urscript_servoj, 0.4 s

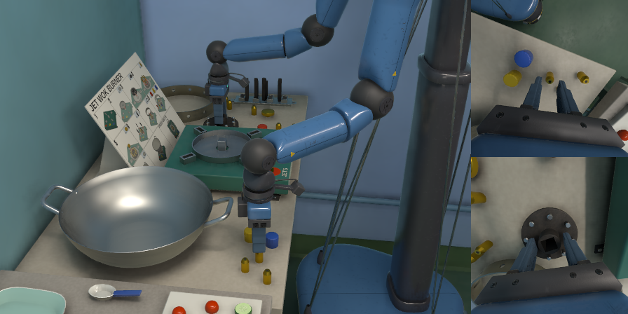R joints 9 13 69 0 -82 -1, 500 -283 39, 0 0 -100, 14 99 0, 53. L joints 33 2 85 0 -88 -32, 387 419 55, 0 0 -100, -2 100 0, 31. Torso joints 785. Base. Camera 409 1467 866, 2 -87 -49, -100 -1 -2
servoj([0.1579, 0.2238, 1.2061, -0.0016, -1.4326, -0.0153]) # right
rq_move(110) # right
servoj([0.5841, 0.0410, 1.4894, -0.0022, -1.5292, -0.5601]) # left
rq_move(170) # left
set_torso([0.785])
set_base([0.000, 0.000, 0.0000])

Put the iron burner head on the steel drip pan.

servoj([0.1577, 0.2313, 1.1619, -0.0012, -1.3951, -0.0146]) # right
set_base([0.000, 0.000, -0.0001])
